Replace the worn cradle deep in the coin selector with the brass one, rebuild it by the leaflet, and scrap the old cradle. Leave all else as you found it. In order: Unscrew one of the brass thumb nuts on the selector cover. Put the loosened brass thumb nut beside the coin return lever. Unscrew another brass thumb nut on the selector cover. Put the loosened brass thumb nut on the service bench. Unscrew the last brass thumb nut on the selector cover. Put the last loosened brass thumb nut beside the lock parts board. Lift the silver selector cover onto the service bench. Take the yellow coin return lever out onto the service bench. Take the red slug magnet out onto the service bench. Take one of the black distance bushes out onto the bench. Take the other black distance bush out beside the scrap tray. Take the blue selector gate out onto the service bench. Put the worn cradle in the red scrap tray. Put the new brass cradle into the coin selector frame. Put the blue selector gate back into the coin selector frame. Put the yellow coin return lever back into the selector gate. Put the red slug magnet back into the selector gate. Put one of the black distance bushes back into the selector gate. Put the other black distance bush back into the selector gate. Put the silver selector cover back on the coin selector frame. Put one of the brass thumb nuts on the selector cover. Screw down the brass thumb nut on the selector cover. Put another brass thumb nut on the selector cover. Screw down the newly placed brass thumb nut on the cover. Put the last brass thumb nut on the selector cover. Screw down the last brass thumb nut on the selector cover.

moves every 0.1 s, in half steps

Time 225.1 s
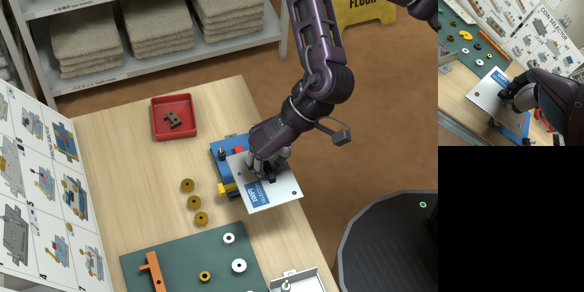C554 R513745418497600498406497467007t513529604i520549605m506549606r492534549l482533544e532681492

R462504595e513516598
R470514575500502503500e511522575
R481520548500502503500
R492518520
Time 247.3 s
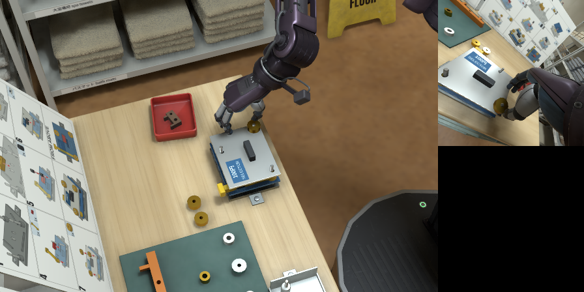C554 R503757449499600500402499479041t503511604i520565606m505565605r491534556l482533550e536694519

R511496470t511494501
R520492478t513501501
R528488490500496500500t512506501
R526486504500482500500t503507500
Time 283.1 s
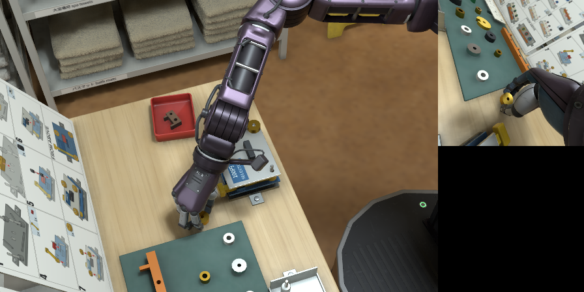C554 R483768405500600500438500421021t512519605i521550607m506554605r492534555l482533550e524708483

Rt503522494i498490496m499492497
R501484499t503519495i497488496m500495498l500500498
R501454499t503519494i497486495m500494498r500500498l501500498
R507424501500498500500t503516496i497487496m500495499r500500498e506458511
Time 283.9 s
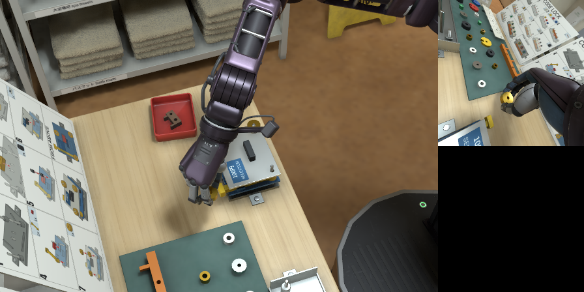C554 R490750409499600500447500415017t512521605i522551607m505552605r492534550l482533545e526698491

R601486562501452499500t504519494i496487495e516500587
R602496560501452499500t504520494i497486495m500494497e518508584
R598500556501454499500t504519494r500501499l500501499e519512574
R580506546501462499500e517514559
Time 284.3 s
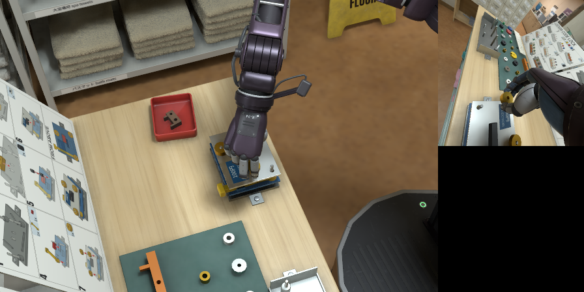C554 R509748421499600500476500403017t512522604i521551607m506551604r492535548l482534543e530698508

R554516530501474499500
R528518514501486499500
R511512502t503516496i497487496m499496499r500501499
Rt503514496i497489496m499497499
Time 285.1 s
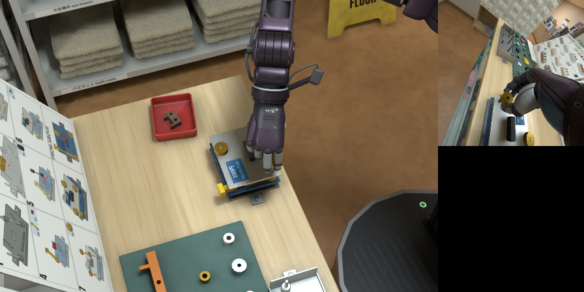C554 R516751425500600501488500401017t512522604i521552606m505552605r492536547l482535543e531701512

R503504500
R503508500
R503510500
R501510499
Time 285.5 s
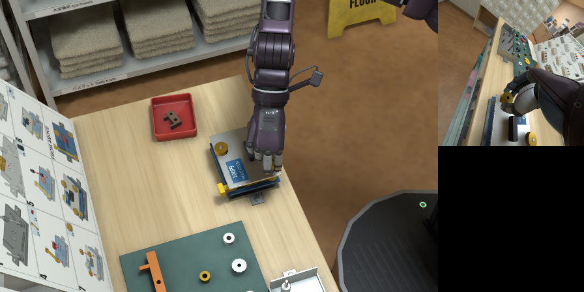C554 R516752425500600500488500401017t512522604i521552606m505552604r492536547l482535543e531701512

R501510499
R501498499t503516496i497488496
Rt503517495m500496499
Ri497487496
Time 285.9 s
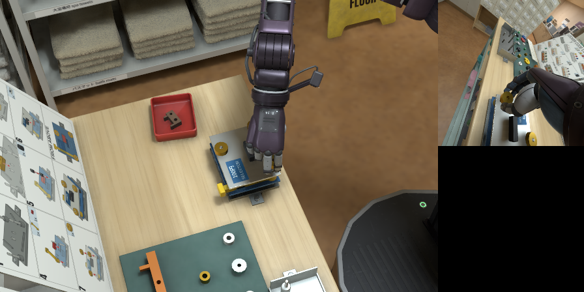C554 R516752425500600501488500401017t512522604i521552606m505551605r492536547l482535543e531702512

hold
Rm500496498
hold
hold
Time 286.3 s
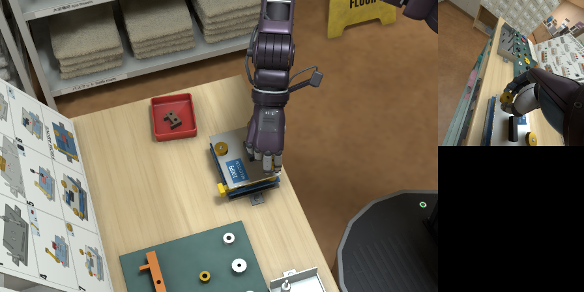C554 R516752425500600501488500401017t512522604i521552607m505551605r492536547l482535543e531702512

R503502500
R503506500
R503508500
R503512500t503518495i497486495m500495498
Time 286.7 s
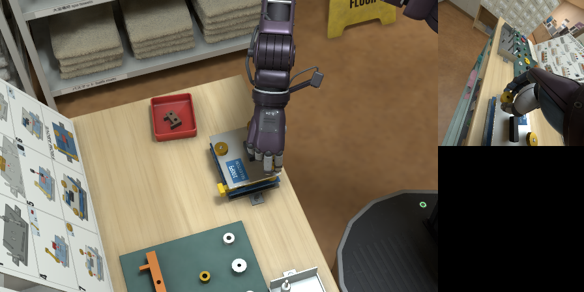C554 R517753425499600500488500401017t512522604i521552607m505551604r492536547l482535543e531702512

R501500499t503519495i497485495
R500498500
Rt504519494
hold
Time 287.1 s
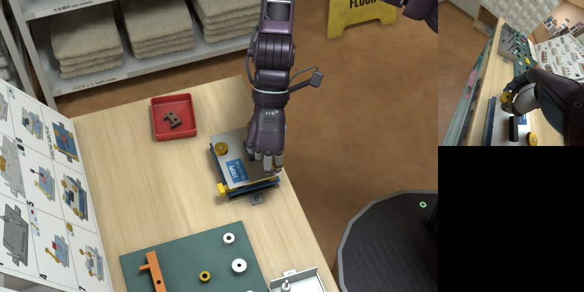C554 R516753425500600500488500401017t512522604i522552607m505551604r492536547l482535543e531702513

hold
hold
Rt503516495m500496498
R503502500
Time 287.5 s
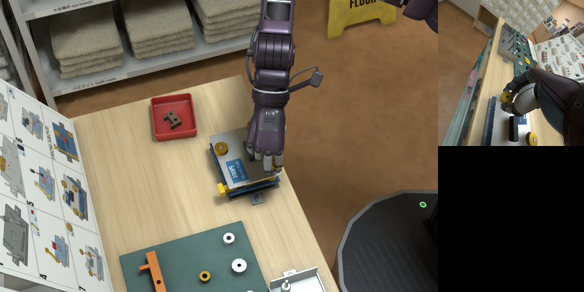C554 R516753425500600500488500401017t513522604i522552607m505552604r492536547l482535543e531702513

R501506501t503518495m500495498
R501508501t504519494i495484494
R500512500
R500514500500500500500
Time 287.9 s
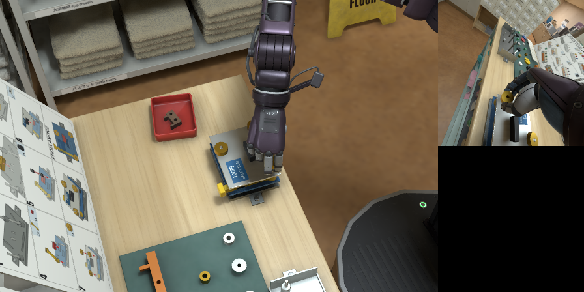C554 R517753425499600500489500401017t513522604i520552607m505551604r492536547l482535543e531702513

R500500500
R500498500
hold
hold
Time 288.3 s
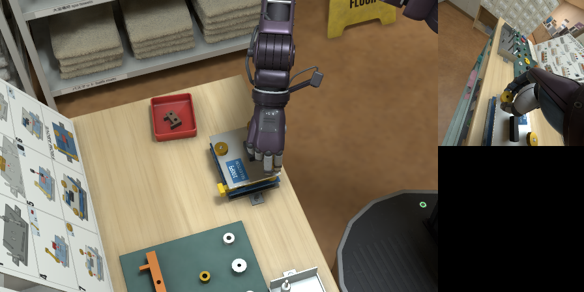C554 R516753425500600500488500401017t513522604i520552607m505551604r492536547l482535543e531702513

hold
hold
R500502500t502519494i497484494
R500506503
R500510503
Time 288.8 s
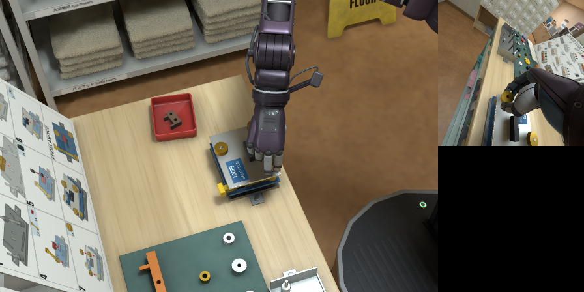C554 R516753425499600500489500401017t513523604i520553607m505551604r492536547l482535543e531702513

R500514503
R500500500500500500500
hold
hold
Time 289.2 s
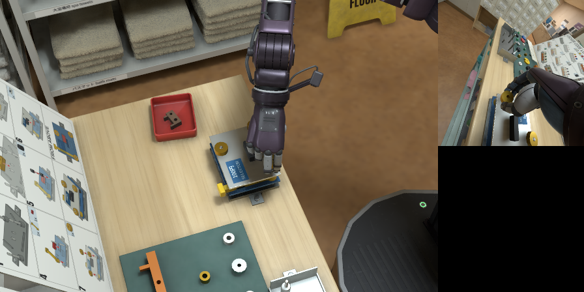C554 R516753425499600499489499401017t513523604i520553607m505551604r492536547l482535543e531703513

hold
Rt501518494
hold
R500502500
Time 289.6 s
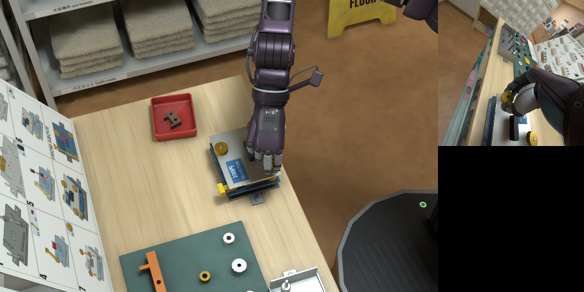C554 R516753426499600500488499401017t512522604i520553607m505552604r492536547l482535543e531703513

R501504501
R501510501
R503514500
R503518500
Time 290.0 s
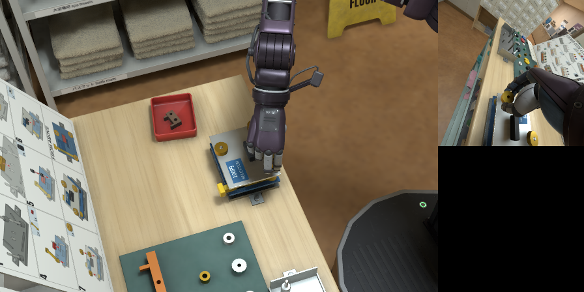C554 R516753426499600499488499401017t511522604i520552607m505551604r492536547l482535543e531703514

R500498500
hold
R500490497t502510497i499492497m500497499
Rm500497499
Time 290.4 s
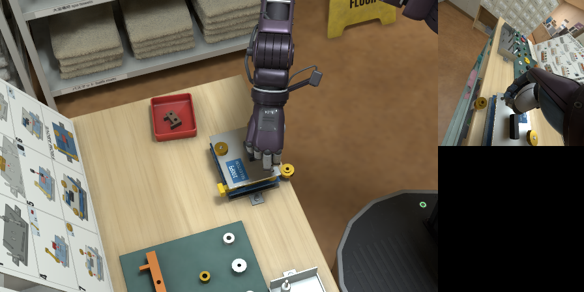C554 R516753426499600500488500401000t512535600i518542603m505546602r492536547l482535543e531703514

Rt502506499
Ri500494498m500498500
Rt502507498i499493498m500498500
Rt500496503i501500501m500501503r500498507l501498506
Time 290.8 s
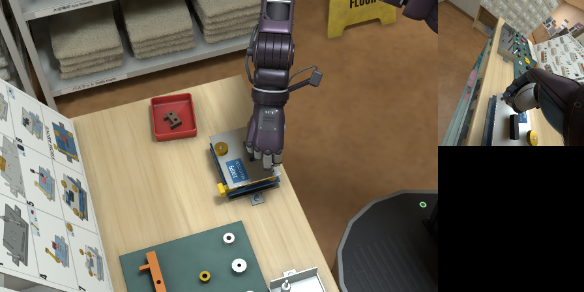C554 R516753426499600500488500401000t513536601i519541604m505544603r492536547l482535543e531703514

Rt500497503i501500501m500500503r500498509l501498507
Rt500499503m500499502
Rt500502501m500497500
Rt500503500m500499500
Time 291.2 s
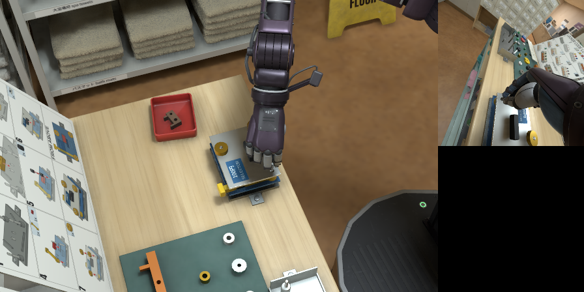C554 R516753426499600500489500401000t512534605i520542605m505543605r492534556l482533550e531703513

Rt501507498i499496499m500497499r500500499
Rt502513495i498493498m500494497r500500497l500500498
Rt502514494i497493497m500493496
Rt501504498i499498499m500497499r500500498l501500498
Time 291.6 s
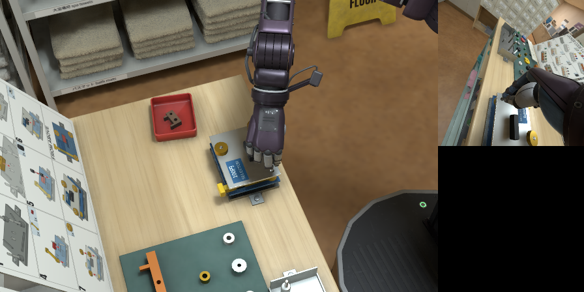C554 R516753426499600500489500401000t513537604i520541605m506542604r492534553l482533548e531703513

Rt500502499m499498499r500500498l501500498
Rr500500498l500500498
R504502498m500498499
R504506498r500501499l500501499
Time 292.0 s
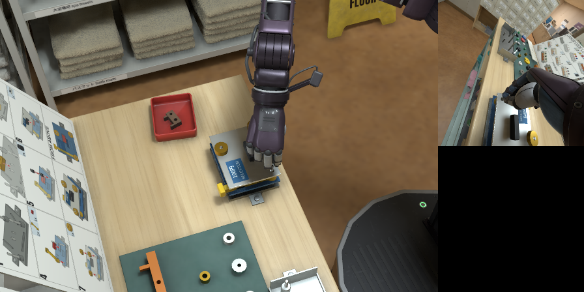C554 R516753426499600500488500401000t512536604i520541605m505542605r492534551l482533546e531703513

R504508498
R504510498
R504512498m499500501
Rt501507498i499495499m500498500l500500501
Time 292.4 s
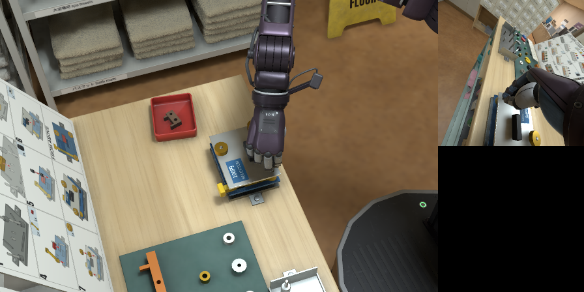C554 R516755426499600499488499401000t512536604i520540605m505539603r492535551l482534546e531704513

hold
R503498497t501508498i499496499
Rt501510497i498496499m500499500
Rt501512496i498496498m500498499l500500499
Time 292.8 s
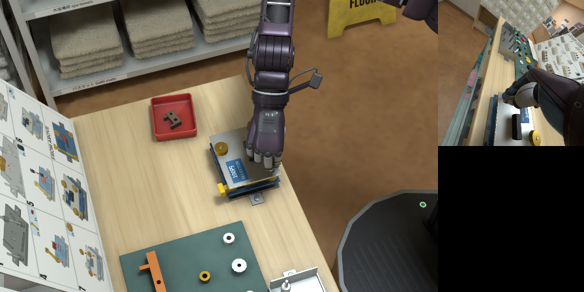C554 R516755426499600500488500401000t513535605i520539605m505539604r492535551l482534546e531704513

Rt501513495i497494497m499497498r500500499
Rt501514494m499496498l500500498
Rt502516494i498494497r499501498
R503500497t502515494
Rt502505497i501503500m500505500r500500501l500500501
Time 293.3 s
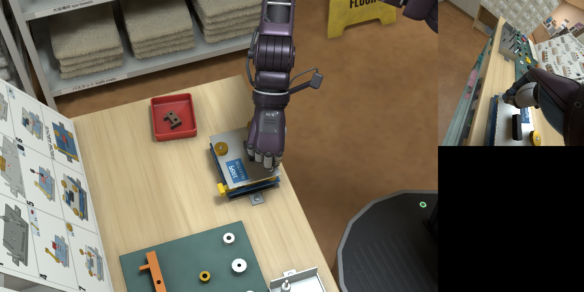C554 R517755426499600500488500401000t512536604i520538604m504538604r491536549l482534544e531704513

R503500497t501489500i502516502m501518502r500500503l500499503
Rt500478500i500525501m501525502r500499504
Rt500476501m501526503r500500503
Rt500486500i499513499l500500501
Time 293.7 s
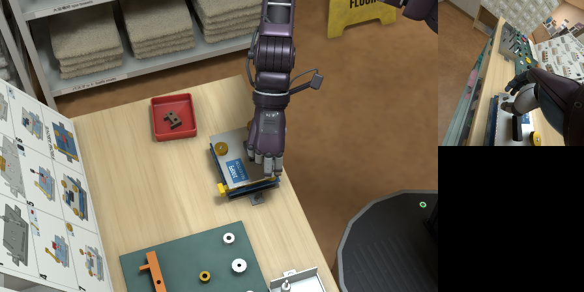C554 R517755425499600500489500401030t512518605i521560606m505561605r491535553l482533547e531704513

Ri499505500m500504500r500500502l500500501
Rl501500501
Rl501500501
Rr500499501l500500501
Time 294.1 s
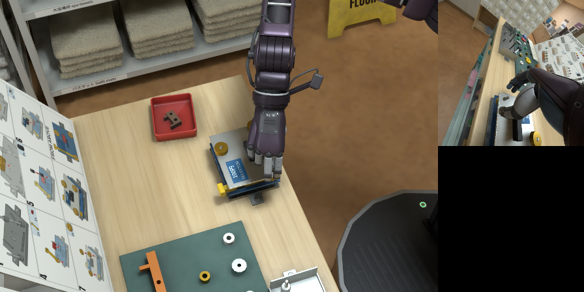C554 R517755426499600500489500401040t513513604i520565606m505566606r492535555l482533549e531704513

R498500496l500500501
R485506481500498500500l500500501
R474512469
R481510467
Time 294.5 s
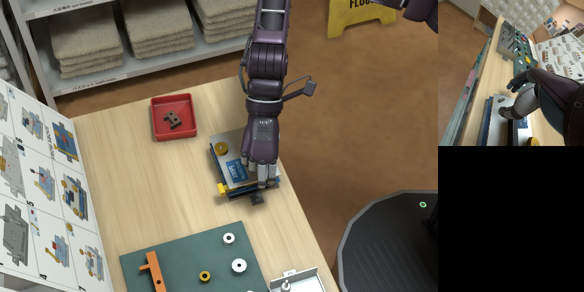C554 R513756422500600500490500401040t513513604i520565606m505566605r492534555l482533550e530705510

R499504475499500499500
R516498488
R524498497500500500500
R527498497
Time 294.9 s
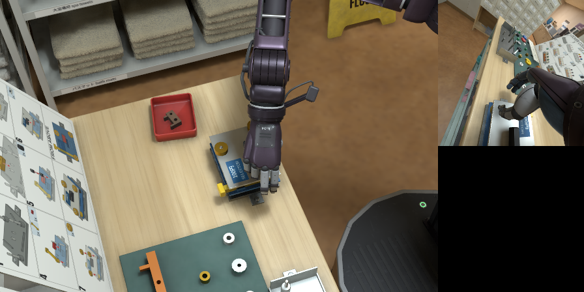C554 R516757420500600499490499401041t511511604i520565606m505566605r492534555l482533550e529705508

R525498490
R519498482t502503501
R510500477
R502500477t500501500
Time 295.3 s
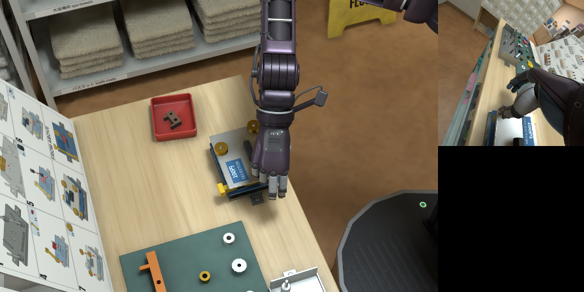C554 R518757416500600500490500401039t513514605i520565606m505566605r492534555l482533550e528704506

R493500478
R485500484
R481500491
R479500500
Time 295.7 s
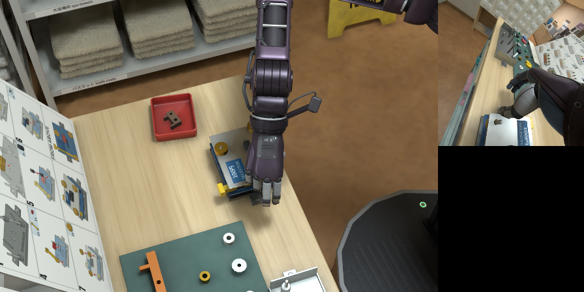C554 R515757414500600500490500401039t513514605i520565606m505566605r492534555l482533550e527705502

R482498508e502498504
R487498515
R492498520
R501500523
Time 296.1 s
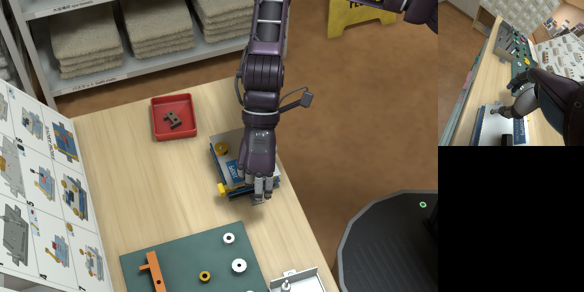C554 R512757417500600499490499401039t513514605i520565606m505566605r492534555l482533550e528705504

R511500521
R519500515
R524498506
R527498497
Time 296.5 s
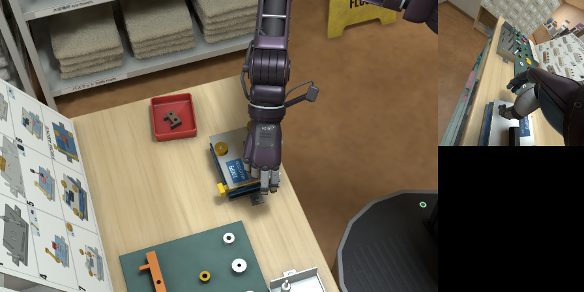C554 R516757420500600499490499401041t511512604i520565606m505566605r492534555l482533550e529705508

R525498490t502501500
R520498481
R510500477t501502500
R500500476
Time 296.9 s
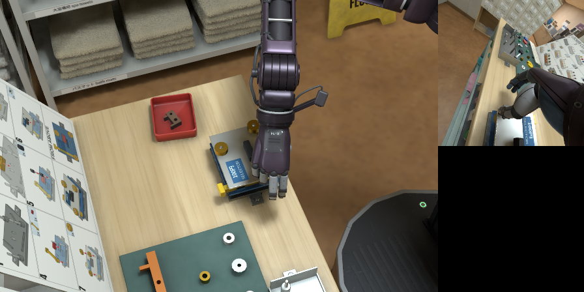C554 R519757416500600500490500401039t513514604i520565606m505566605r492534555l482533550e528704506

R493500478
R485498484
R481498491
R479500500
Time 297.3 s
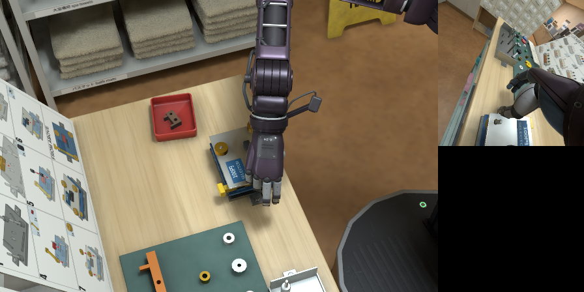C554 R515756414500600500490500401039t513514605i520565606m505566605r492534555l482533550e527705502

R480500507
R487500515e504500514
R492498520e505498518
R502498521e507496522
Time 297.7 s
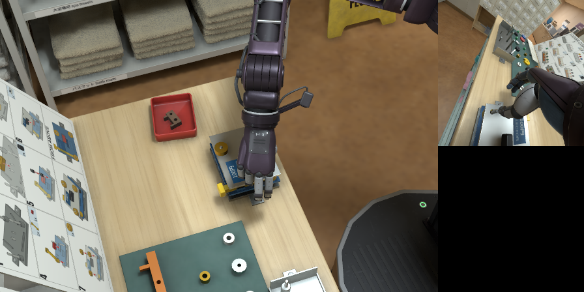C554 R512756417500600499490499401039t513514605i520565606m505566605r492534555l482533550e528705504

R512500519
R519500515
R523498507
R525498499
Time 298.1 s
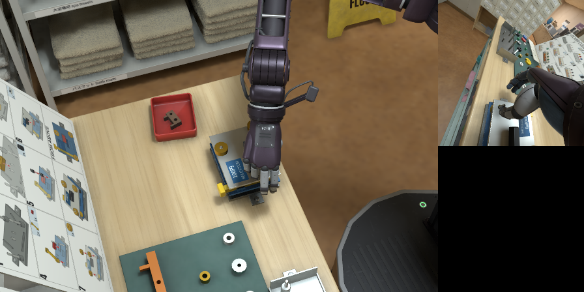C554 R515757420500600499490499401040t511512604i520565606m505566605r492534555l482533550e529705508

R526498489t502500500
R520498481t502502500
R510500477
R502500477t500501500
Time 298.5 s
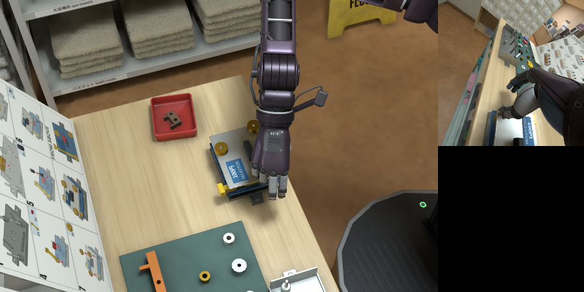C554 R518757416500600500490500401039t513513605i520565606m505566605r492534555l482533550e528704505

R493500478
R485498484
R481498491
R479500500
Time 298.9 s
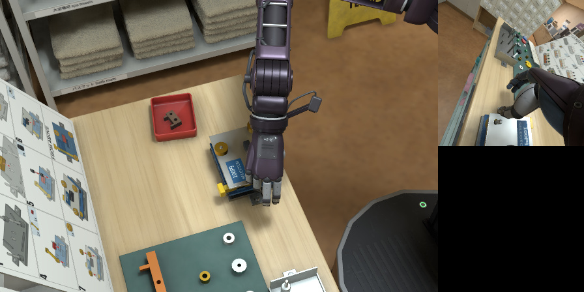C554 R515756414500600500490500401039t513513605i520565606m505566605r492534555l482533550e527704502

R480500507
R487500515
R492498520
R504498522
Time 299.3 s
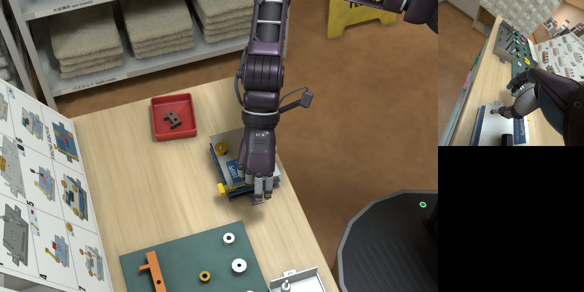C554 R512757417500600499490499401039t513513605i520565606m505566605r492534555l482533550e527706504

R512498519
R519500515e506494517
R522500509e506488514
R516500503e503494506
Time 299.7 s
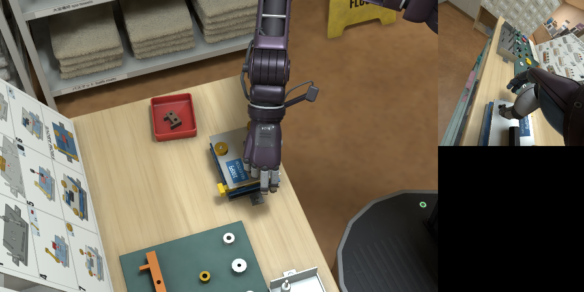C554 R515757420500600499490499401040t511512604i520565606m505566605r492534555l482533550e529705508

hold
Rt502501500
Rt502502500
hold
R510498495
R517498491
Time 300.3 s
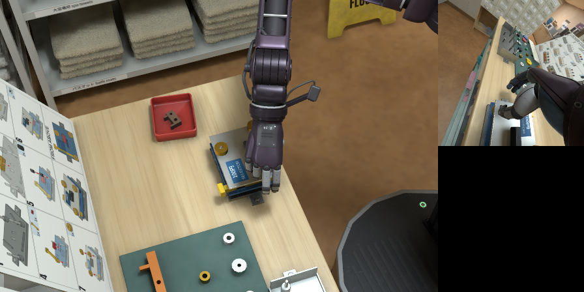C554 R516757420500600499490500401041t513512605i520565606m505566605r492534555l482533550e529704508

R519498485t501503500
R515500478
R506500476t499500500
R497500476
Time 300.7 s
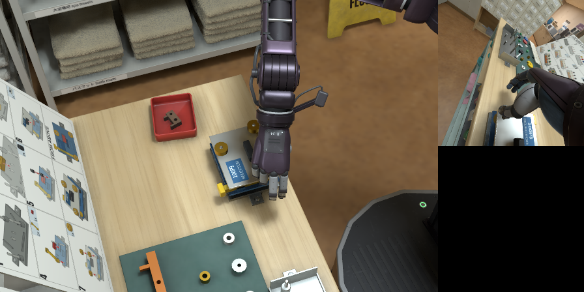C554 R518757416500600500490500401038t513514605i520565606m505566605r492534555l482533550e528704505

R489498482
R484498488
R479500497
R478500504
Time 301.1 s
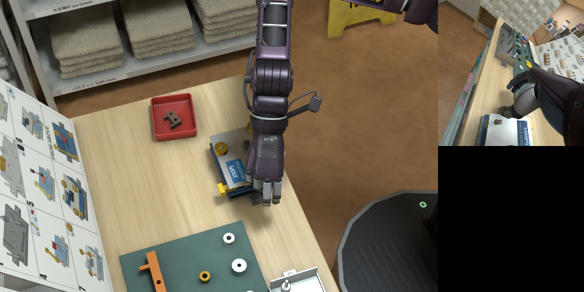C554 R515757414500600500490500401039t513514605i520565606m505566605r492534555l482533550e527705502

R484500512
R490498518
R498498520
R507500520
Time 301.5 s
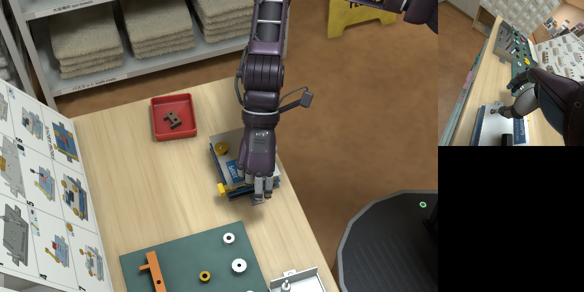C554 R512756417500600499490499401039t513514605i520565606m505566605r492534555l482533550e528705505

R515500516
R522498512
R526498504e505488510
R527500494t502500500
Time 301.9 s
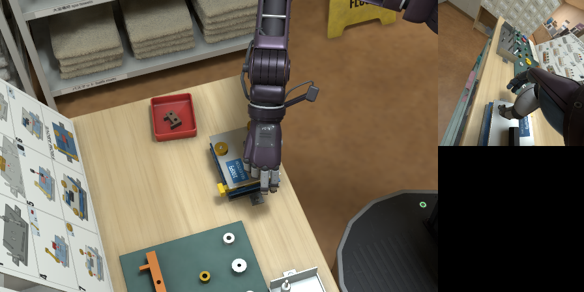C554 R516757420500600499490499401041t510512605i520565606m505566605r492534555l482533550e529705508

R522498485
R516500477t502502500
R506500476t501501500
R497500476
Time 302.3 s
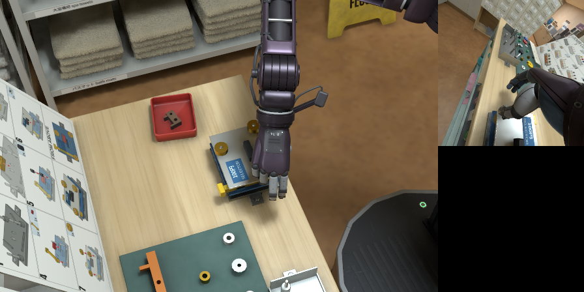C554 R518757416500600500490500401039t513513605i520565606m505566605r492534555l482533550e528704505

R489498482t499500500
R482498487
R479498497
R479500505
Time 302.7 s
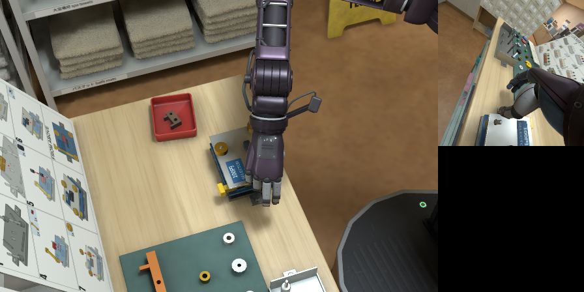C554 R515756414500600500490500401039t512513605i520565606m505566605r492534555l482533550e527704502

R484500512
R490500518
R498500520
R508498521
